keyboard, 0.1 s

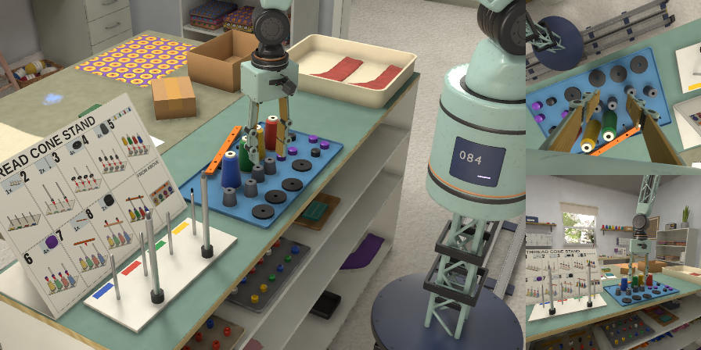R 19 815 1383, -1 100 -1, -85 -1 -52, 68. Base. Camera 931, 0 54 84, 100 -1 0

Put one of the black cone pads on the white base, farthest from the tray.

> d13 f6 w16 q4
